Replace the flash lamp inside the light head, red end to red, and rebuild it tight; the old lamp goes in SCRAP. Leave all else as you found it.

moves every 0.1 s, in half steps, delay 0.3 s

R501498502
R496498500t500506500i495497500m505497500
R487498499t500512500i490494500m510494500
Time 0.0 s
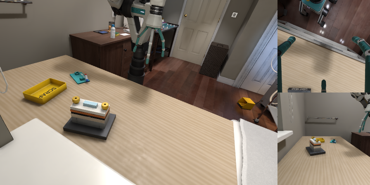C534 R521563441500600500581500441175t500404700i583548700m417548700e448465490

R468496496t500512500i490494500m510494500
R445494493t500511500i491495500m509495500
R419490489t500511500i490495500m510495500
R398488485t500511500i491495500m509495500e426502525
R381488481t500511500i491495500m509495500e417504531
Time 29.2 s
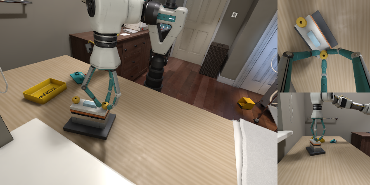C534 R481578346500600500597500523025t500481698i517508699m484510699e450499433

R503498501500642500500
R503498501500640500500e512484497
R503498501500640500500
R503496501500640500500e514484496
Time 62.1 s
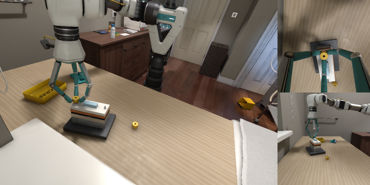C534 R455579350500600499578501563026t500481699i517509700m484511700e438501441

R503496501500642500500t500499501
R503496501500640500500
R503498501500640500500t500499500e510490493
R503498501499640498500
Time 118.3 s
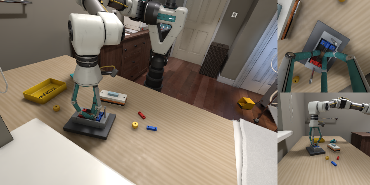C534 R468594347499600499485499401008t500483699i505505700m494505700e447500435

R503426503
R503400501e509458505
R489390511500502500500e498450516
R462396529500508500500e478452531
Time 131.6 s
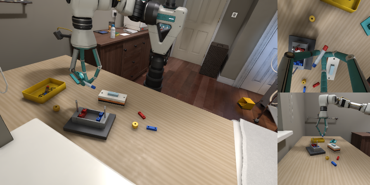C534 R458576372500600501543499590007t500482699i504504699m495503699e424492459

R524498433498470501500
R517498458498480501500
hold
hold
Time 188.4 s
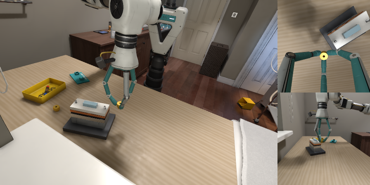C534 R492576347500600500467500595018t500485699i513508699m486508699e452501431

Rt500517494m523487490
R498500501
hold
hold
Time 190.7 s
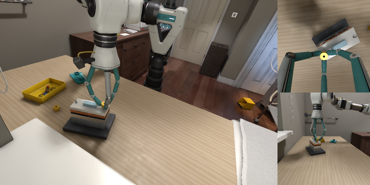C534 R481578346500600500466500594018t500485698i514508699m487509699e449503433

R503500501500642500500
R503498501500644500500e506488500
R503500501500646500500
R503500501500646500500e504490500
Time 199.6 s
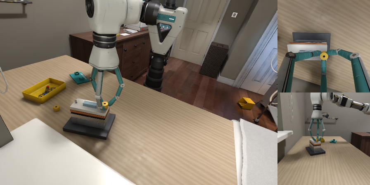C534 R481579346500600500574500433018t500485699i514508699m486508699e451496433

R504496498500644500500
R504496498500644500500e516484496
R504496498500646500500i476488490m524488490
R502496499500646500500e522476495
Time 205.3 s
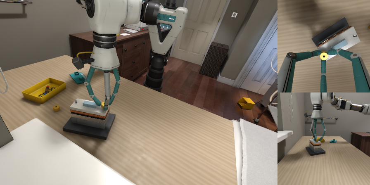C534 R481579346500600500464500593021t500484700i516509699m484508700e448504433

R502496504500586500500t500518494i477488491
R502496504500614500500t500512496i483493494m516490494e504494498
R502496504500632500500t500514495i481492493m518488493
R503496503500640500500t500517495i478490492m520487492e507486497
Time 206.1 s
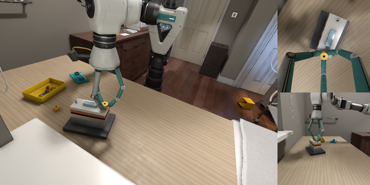C534 R481579346500600500539500592019t500485699i514508699m486508699e449502433

R505496502500646500500t500516495i480491493m520489492
R505496502500646500500t500514496i482493494m518490493
R504496500500644500500t500516495i480491493m520489492e511488495
R504496500500644500500t500518493i478490491m522487490
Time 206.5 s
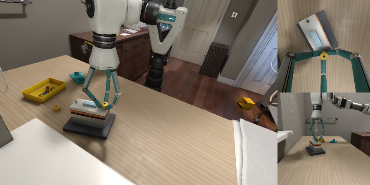C534 R481579346500600500593500536018t500485699i514508699m486508699e449499433

R504496500500644500500t500519493i476489490m523486490e513486495
R504496500500644500500
R504496500500644500500e514482496
R504496500500644500500
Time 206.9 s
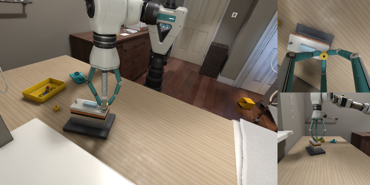C534 R481579346500600500591500458019t500485699i514508699m486508699e450497433

R504496498500646500500e513480501
R504496498498646501500
R504496498498644501500i477489491m525487490e514480498
R504496498498644501500
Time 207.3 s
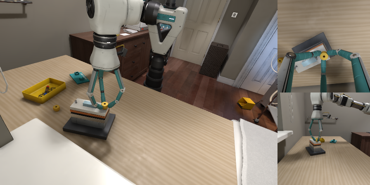C534 R481579346500600500533501406018t500486699i514508699m485507699e452494433

R502496499500644500500e518480497
R502496499500644500500
R502496499500646500500e522478495
R502496499498646501500
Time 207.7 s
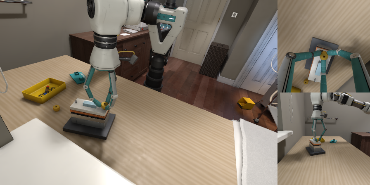C534 R481579346500600500456500410018t500486699i514509699m485508699e454490433

R502496499498646501500e524474496
R500496500500644500500
R501496502500644500500e528476495
R501496502500636500500
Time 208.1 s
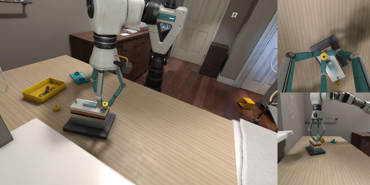C534 R481579346500600500405500470018t500486699i513509699m485508699e457486433

R501496502500600500500
R501496502500558500500
Rt500511496i484492494m518490492
hold
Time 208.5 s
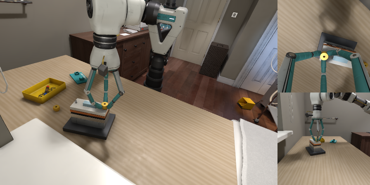C534 R481579346500600500411500546018t500486699i514509699m486508699e461481433

hold
Rm518491493
hold
hold
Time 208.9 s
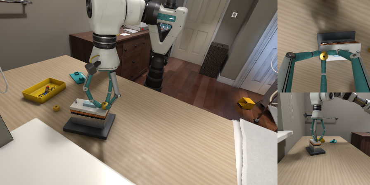C534 R481579346501600500426500567019t500485699i514509699m486508699e462480433

R503496501501496502500t500509497i488494496m514493495
R503496501501490502500t500503499i496498499m505498499
R503496501498478501500t500499500i501500500m499500500
R503496503498460501500t500499500i501501500m499501500
R502498504500428500500t500498500i502501500m499501500e488518498
R502498504500398500500t500498500i502501500m499502500
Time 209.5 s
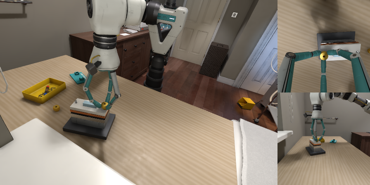C534 R481579346500600501424500565020t500484699i514509699m485508700e462480433

R503498501500376500500t500498500e481530495
R503498501500366500500
R503498503500360500500t500498500e480534498
R503498501500360500500i501500500
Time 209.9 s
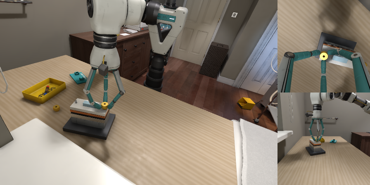C534 R481579346500600500404500529026t500482699i517510699m483510700e460482433

R503498501500360500500m499500500e486530497
R503498501500360500500t500499500
R503498501500360500500
R503498501500360500500e488528498
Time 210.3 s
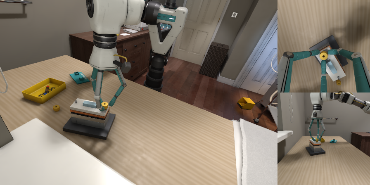C534 R481579346500600500411500455028t500480699i518511699m482510700e456486433

R503498503500358500500
R503498501500358500500
R503498503500360500500e489526500
R501498502500360500500
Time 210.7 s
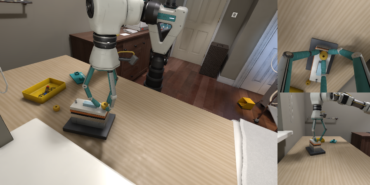C534 R481579346500600500468500405029t500479699i518511699m481510700e454490433

R501496502500360500500e495520498
R503496501500360500500
R503498501500360500500e497522497
R503498501498358501500
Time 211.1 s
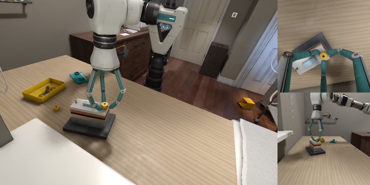C534 R481579346500600500544500410029t500479699i518511699m481510700e452494433

R503498501498358501500e497518497
R503498503498358501500
R503498501500360500500
R503498501500360500500e500520496
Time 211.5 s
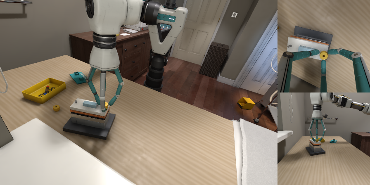C534 R481579346500600500595500467029t500479699i518511699m481510700e451497433

R501498502501360502500
R503496501500360500500
R503498503500360500500e499516498
R503498501498360501500
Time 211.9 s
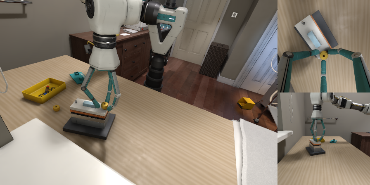C534 R481579346500600500590500543029t500479699i518511699m481510700e450500433

R503498501498358501500e499510498
R503498503500362500500t500502500i498499500m503499500
R503496501500382500500t500504500i496498500m505498500
R503498501500408500500i496498500m505498500
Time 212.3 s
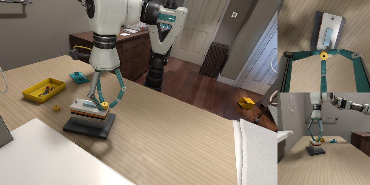C534 R481579346500600500534500594029t500479699i518511699m481510700e449502433

R503498501500438500500t500504500i500499500m505497500
R503498501500462500500t500504501i501500500m501500500
R503498501500484500500t500499500i499499500m502499499
R503498501498504501500t500506498i490494497m512494496
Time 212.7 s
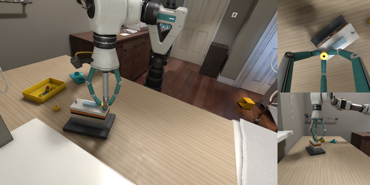C534 R481579346500600500472500596023t500482699i515510700m485509700e449504433

R501498502498530501500t500513495i481489493m521489492e502492499
R501496502500556500500t500516494i478487491m523488490
R503496501500588500500t500511496i483491493m518490493
R503496501500614500500t500513495i480490492m520488491
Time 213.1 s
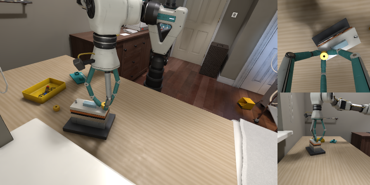C534 R481579346500600500464500593020t500484699i515509700m486507700e449505433

R503496501500632500500t500511496i482491493m518489492e506490498
R503496501500640500500
R503496501500642500500i482492493m517490493
R503496503500644500500e507488497
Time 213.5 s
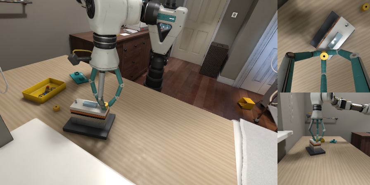C534 R481579346500600500512500599019t500485698i515508699m486507699e449503433

R503496503500644500500
R503496503501644502500e510484498
R503496503500644500500
R503496501500644500500e509488496
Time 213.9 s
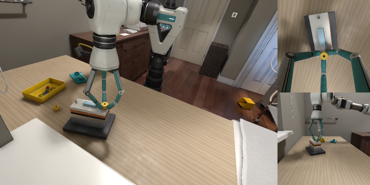C534 R481579346500600500579500562019t500485698i515508699m486507699e449501433

R503496501500644500500
R503496501500646500500m517490493e512482497
R503496501500646500500
R503496501500644500500
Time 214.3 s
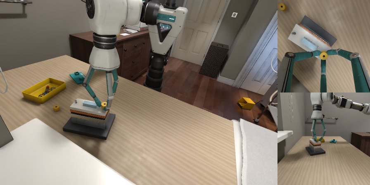C534 R481579346500600500599500487019t500484698i515508699m486507699e450499433

R504496500500644500500i482493493e512486497
R504496500500644500500
R504496500500644500500e514480498
R503496501500644500500t500514496i481492493m520489492
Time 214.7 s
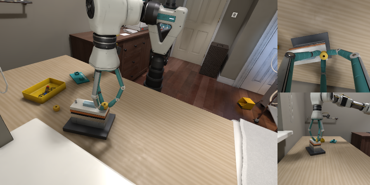C534 R481579346500600500560500420019t500484698i514508699m486507699e451496433

R503496501500644500500t500516495i479490492m523488491e514480498
R503496501500646500500t500518494i477488490m526487489
R503496501500646500500e516480497
R504496500500644500500t500514495i480490492m522489491
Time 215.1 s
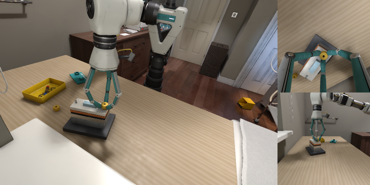C534 R481579346500600500484500401019t500484699i514508699m486506699e453492433

R504496500500644500500t500512496i483492494m519490492e522478495
R503496501500644500500t500514495i480490492m522488490
R503496501498644501500t500516494i478489491m525487489
R503496501500646500500t500517494i477488490m526486488
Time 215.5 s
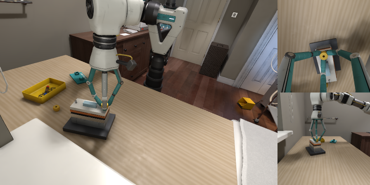C534 R481579346500600500418500443019t500484698i514508699m486506699e455489433

R503496501500646500500t500514496i481490493m523488491e529476492
R503496501500638500500t500515495i478488491m525487489
R503496501501600502500t500513496i480489492m523488491
R503496501t500510497i484491494m519490493
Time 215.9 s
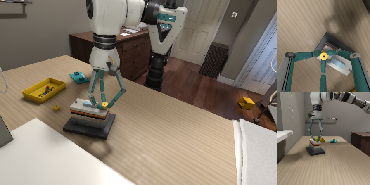C534 R481579346500600500402500519018t500485698i513509699m486507699e458485433

R503496501500524500500
hold
hold
Ri483492493
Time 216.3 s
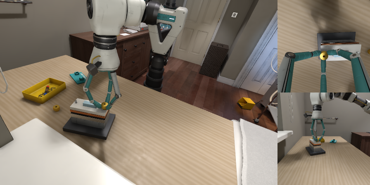C534 R481579346500600500424500565019t500485698i514508699m486507700e462481433

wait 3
R503494501
hold
hold
R503494501498496501500t500505498i491496497m509494496
R503496501498490501500t500499500i500500501m501500500
R503496501498478501500i501500500m499501500
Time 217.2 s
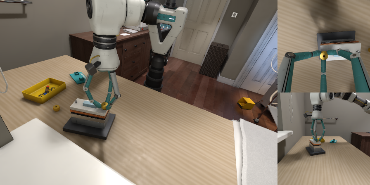C534 R481579346500600500426500567019t500485698i514508699m486507700e462481433

R503496501500462500500t500499500i501500500m499501500
R503498501500428500500t500498500i502500499m499501499e493518494
R503498501500396500500t500498500i502501500
R503498503501374502500
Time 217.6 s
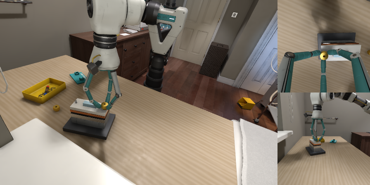C534 R481579346500600500421500561023t500483698i516510700m484508700e461481433

R503498503501364502500e478532499
R503498503500360500500
R503498501500360500500e484530498
R503500501500358500500
